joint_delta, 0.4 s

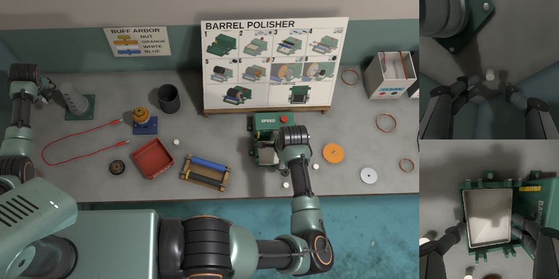R joints -7 48 94 48 -75 2, 431 -481 36, 17 2 -98, 98 2 17, 77, tips 0 -48 146, 12 46 147, -12 46 147. L joints 38 5 54 -8 -79 -47, 659 338 52, 22 22 -95, -71 70 0, 31, tips 0 25 146, 12 -24 147, -12 -24 147. Torso joints 821. Base. Camera 2 -253 1256, 37 0 -93, -2 -100 -1

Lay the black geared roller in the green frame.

R479526592504450590490t500507500i500491500m500492500 L500500501500500500501t500500500i500500500m500500500 B500500500
